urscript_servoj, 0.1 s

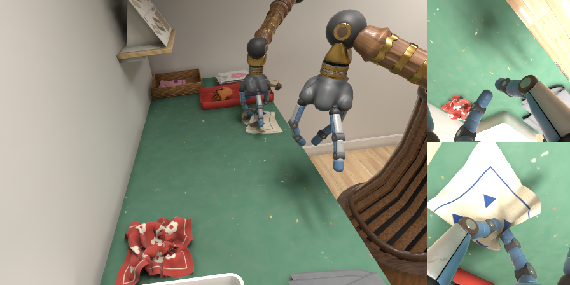R joints 45 70 -113 93 63 -67 57, 671 -209 71, 8 0 -100, 100 2 8, 1, tips 0 -9 178, 140 0 161, 1 12 179, -140 0 160. L joints 70 42 -85 120 41 -107 37, 599 293 218, 17 0 -98, -98 -2 -17, 15, tips 0 5 176, 139 0 161, 0 -29 179, -140 0 160. Torso joints 481. Base. Camera 869 934 644, 0 -85 -52, -99 7 -10
servoj([0.7832, 1.2272, -1.9697, 1.6292, 1.1042, -1.1721, 0.9962]) # right
rq_move(253) # right
set_thumb([0.000, -0.009, 0.178]) # right
set_index([0.140, 0.000, 0.161]) # right
set_middle([0.001, 0.012, 0.179]) # right
set_ring([-0.140, 0.000, 0.160]) # right
servoj([1.2159, 0.7378, -1.4881, 2.0986, 0.7151, -1.8626, 0.6529]) # left
rq_move(236) # left
set_thumb([0.000, 0.005, 0.176]) # left
set_index([0.139, 0.000, 0.161]) # left
set_middle([0.000, -0.029, 0.179]) # left
set_ring([-0.140, 0.000, 0.160]) # left
set_torso([0.481])
set_base([0.000, 0.000, 0.0000])

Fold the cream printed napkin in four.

servoj([0.7861, 1.2313, -1.9650, 1.6374, 1.1051, -1.1780, 0.9995]) # right
rq_move(255) # right
set_thumb([0.000, -0.003, 0.175]) # right
set_index([0.139, 0.000, 0.161]) # right
set_middle([0.000, 0.000, 0.172]) # right
set_index([0.140, 0.000, 0.160]) # left
set_base([0.000, 0.000, 0.0003])
